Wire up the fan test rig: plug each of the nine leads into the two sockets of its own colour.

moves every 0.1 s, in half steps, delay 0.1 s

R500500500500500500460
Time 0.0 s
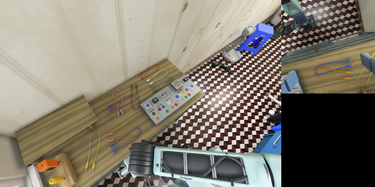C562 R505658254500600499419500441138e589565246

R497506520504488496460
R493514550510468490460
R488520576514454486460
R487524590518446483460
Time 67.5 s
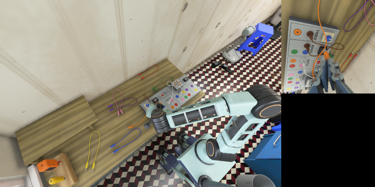C562 R529684327505580560406484530002e605593297

R545586455511492474500
R525594471506496486500
R512586492
R506570508e457536543
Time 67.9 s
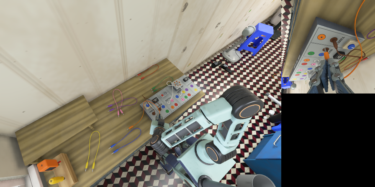C562 R539703318516571569403499523002e588597300

R504542512
hold
R500502500
hold
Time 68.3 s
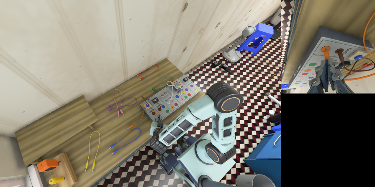C562 R540713319516571568403500523002e582603306

hold
hold
R498504500500500500514
R498506500
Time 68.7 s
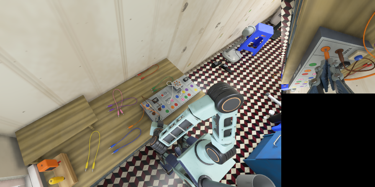C562 R540713319516571568403500523002e582602306

hold
hold
hold
hold
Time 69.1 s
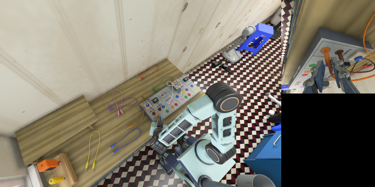C562 R540714319516571568403500523020e581603307

hold
R502504496492500500500
R502508494486500502500
R502514504
R502520514
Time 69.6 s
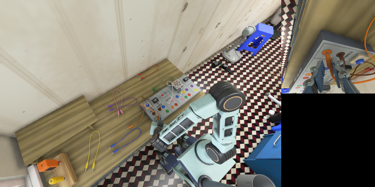C562 R540715318515575564403500523020e584602307

R500514512
R502504504
hold
hold
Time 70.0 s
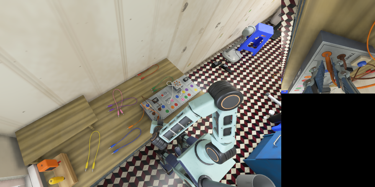C562 R540718320515576564403500523020e583603309

R500500500500500500480
hold
hold
hold
hold
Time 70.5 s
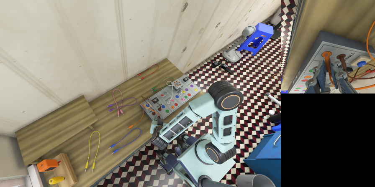C562 R540718320515576564403500523012e583603309

hold
hold
hold
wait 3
R500502498506500498500
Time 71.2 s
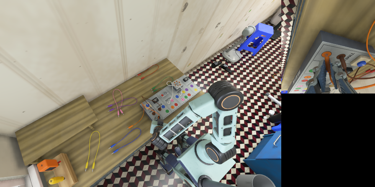C562 R540718320514576564403499523011e583603309

R500502496512500498500
R500502496
R500500498502500498500
hold
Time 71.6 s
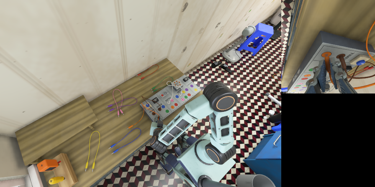C562 R540718320515572568403499522011e579605308

hold
R502502500
R502506500
R502510500
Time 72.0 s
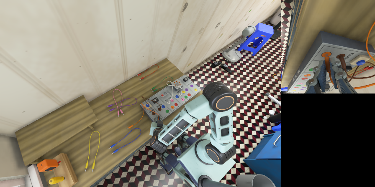C562 R540718320515572568403499522011e579605308

R502512498
R500512498
R502514498
R502518498
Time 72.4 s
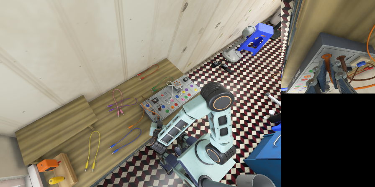C562 R540720320515571569403499522011e577606309

R502518498
R500500500500500500500
R500500500498500500500
hold
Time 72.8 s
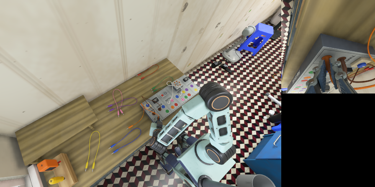C562 R540720320515571569403500522011e576607309

hold
hold
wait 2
R502500498e500490484
Re501476458
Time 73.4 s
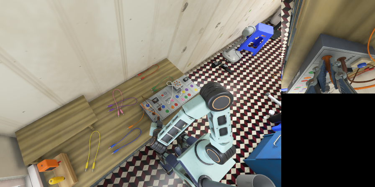C562 R540720320515571568403499522011e577606309

Re500470442
Re500474440
Re500476442
R502500498498502500500e500480446
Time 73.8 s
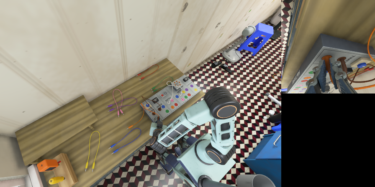C562 R540720320515571569403499522011e577601299

Re499482450
Re499488458
hold
hold
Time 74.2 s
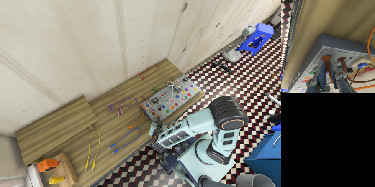C562 R540720320516571568403499523011e576598288

hold
Re500496488
Re499494474
Re499494470
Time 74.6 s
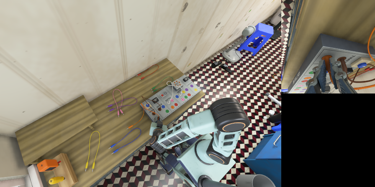C562 R540721320515572568403499523011e576597286

Re499494470
Re499494472
R500498498
hold
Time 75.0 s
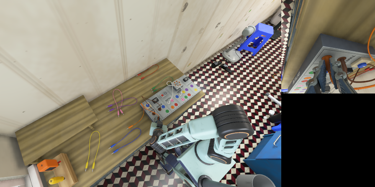C562 R540721320515571568403499523011e576596280

hold
R502498498500500500510
R502498498500500500509
hold
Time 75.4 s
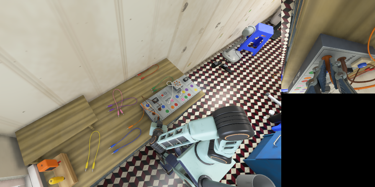C562 R540721320516571568403499523012e576596280

R498500500
hold
hold
Re502502512
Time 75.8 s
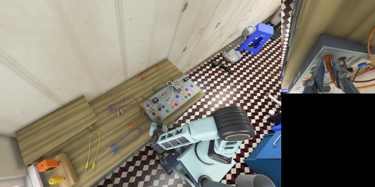C562 R540720320516572568403500523020e576596280

Re503504522
R500484492
R493454472
R491422464
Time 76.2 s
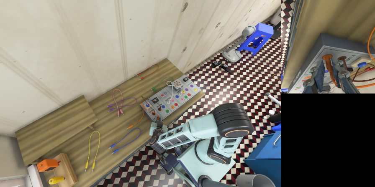C562 R540720320516572568403500523020e578596282

R493400472
R482398493500500508500
R454416515503502524500
R427442538501504538500
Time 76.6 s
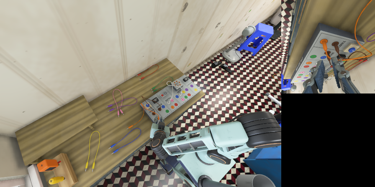C562 R537699314513572568403497522020e593590273

R409472549499502548500
R395488553498502556500
R391496549496500558500
R389498543490498560500
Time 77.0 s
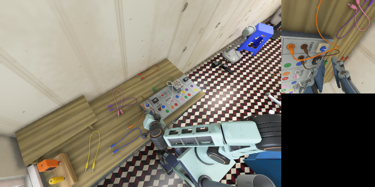C562 R518691323490573567410464525020e597589272

R393498537482496561500
R399500529474494559500
R406502519468492555500
R424508504459490547500
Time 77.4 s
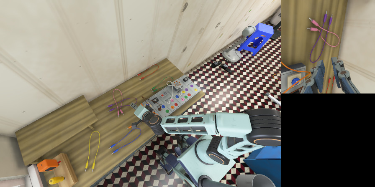C562 R495690331458570557433433532020e595590276

R444516492451490539500
R462514489455490529500e486504516
R486514486466494515500e484502494
R502512484476496505500
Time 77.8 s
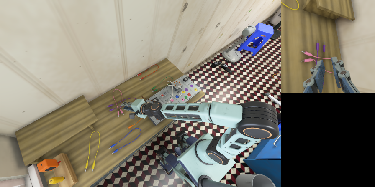C562 R481693331435569532451430552020e592591281

R508512486478496501500
R506512492478498501500
R502514490478498503500
R513520482472498499500
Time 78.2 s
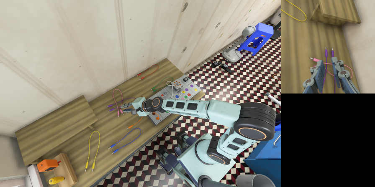C562 R482695329432571519451437561020e590591281

R537532473456498493500
R559540466444500486500
R579546466441502476500
R583556468449502471500
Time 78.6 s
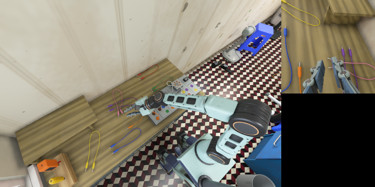C562 R489701323436576494449463577020e589592285

R571566472459504473500
R549568481471504481500
R522564489486500490500
R504544496
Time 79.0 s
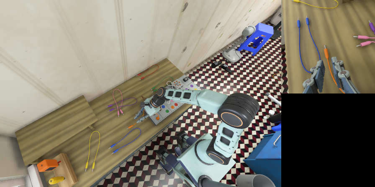C562 R505715317450581471447498585020e583596292

R500520500500500498500
hold
hold
hold
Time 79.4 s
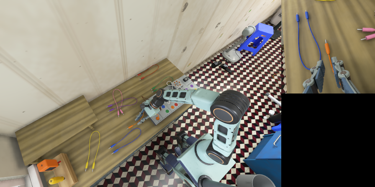C562 R505720317451581469447501585020e580598295

R478516487
R455530475502502500500
R451538473
R461536479500502500500
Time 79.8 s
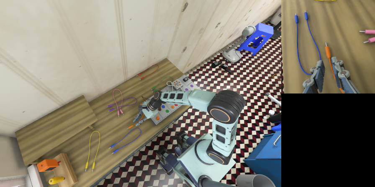C562 R500724314451582469447500585020e577600296

R474532485
R486526490
R494512496
hold
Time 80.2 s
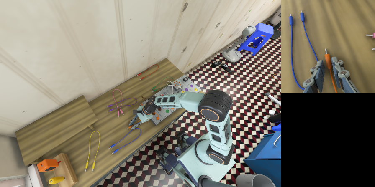C562 R494731310451582470448501586020e571604298

hold
Re492502490
Re479502477
Re473504467
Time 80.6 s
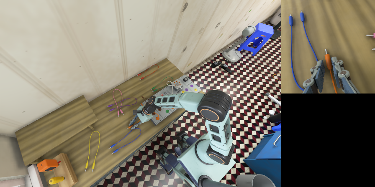C562 R494731310451582470448501586020e570604297

Re469506463
Re467506461
Re467508461
Re467512459
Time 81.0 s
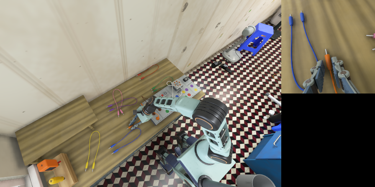C562 R494731310451582470448501586020e564605290

Re465514457
Re463518455
Re463520453
Re463524451
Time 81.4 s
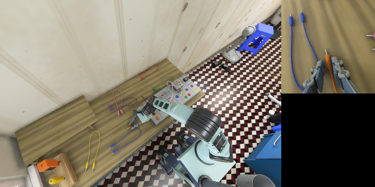C562 R494731310451582470448501586020e557608281

R498502498e459530449
Re456534447
R498502498500502500490e459538451
R500502500500502500480e475526469
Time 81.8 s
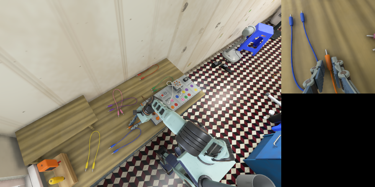C562 R494731310451582470448501586020e549614270

R500500500e492510488
hold
hold
hold
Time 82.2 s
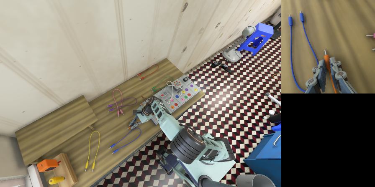C562 R494731310451582470449501586011e546617266

R500496500
R508472502504498498500
R518442505508498494500
R536418513520496485500e559450452
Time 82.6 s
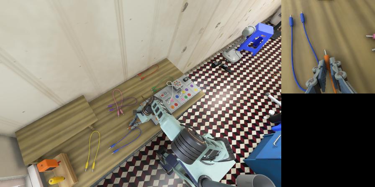C562 R495729310451582471448500586011e547615265

R553410521529494477500e568450432
R561408520535492471500e568460424
R563406524537490467500e558476420
R567408526539490465500e542496421
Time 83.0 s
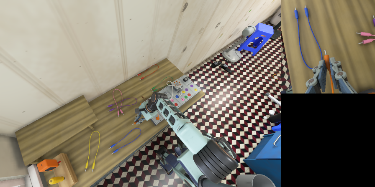C562 R505709314465593487444491582011e562604252

R573412530539490465500e526510421
R579424532537490465500
R585438534535490463500
R589456536533492463500
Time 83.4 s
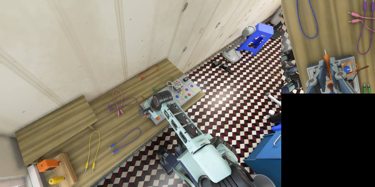C562 R520690320489598513435483574011e570605235

R595470537533492463500
R601486541535490461500
R601502541533492459500
R601518541533492459500
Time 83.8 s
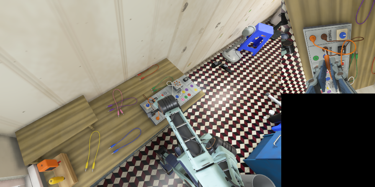C562 R541683329512592537425484564011e569612223

R597530541531492459500
R581548532529494461500
R561570524527496465500
R536586515523496469500
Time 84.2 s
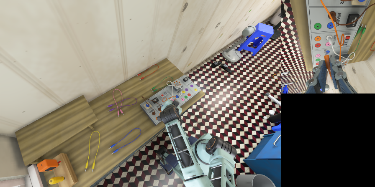C562 R561690338534574558418493557011e562626213

R522596509517496474500
R514582510510498486500
R512558514
R508532510
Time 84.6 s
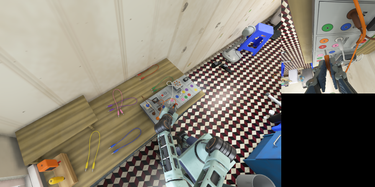C562 R567709340545557568417500555011e551646209

hold
hold
R500500500
hold
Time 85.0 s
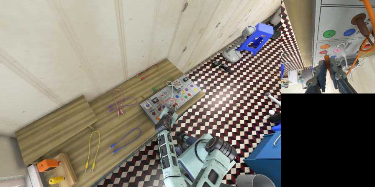C562 R568713342545558568417500555011e549646211

R500502504
R500506508
R500508506
R500508502
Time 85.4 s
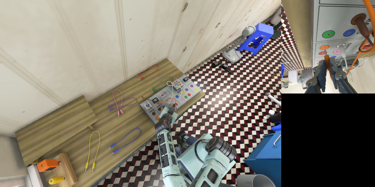C562 R568714343545558568417500555011e548646212

R500508500
R500510500
R500510500
R502510500
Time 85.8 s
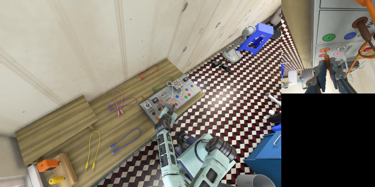C562 R568716343545558568417500555011e547647212

R500510500
R500510500
R500512500
R500512500500500500500
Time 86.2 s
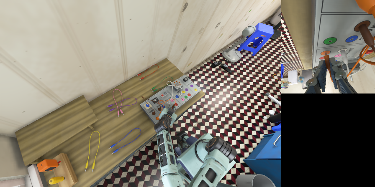C562 R568718343545558568417500555011e546648213

R500512500
R498514500
R498514500
R498514500
